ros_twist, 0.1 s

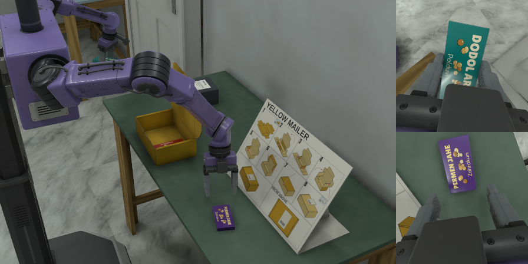R 491 -408 80, -7 -25 -97, -97 26 0, 74. L 377 693 68, -17 19 -97, 75 66 0, 54. Base. Camera 4 -1478 1091, 30 77 -56, 93 -37 -1

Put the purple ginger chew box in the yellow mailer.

right_twist: {linear: {x: -0.024, y: -0.086, z: -0.096}, angular: {x: 0.00, y: 0.00, z: 0.00}}
right_gripper: {position: 0.074}
left_twist: {linear: {x: 0.000, y: 0.000, z: 0.000}, angular: {x: 0.00, y: 0.00, z: 0.00}}
left_gripper: {position: 0.053}
cmd_vel: {linear: {x: 0.000, y: 0.000}, angular: {z: 0.00}}
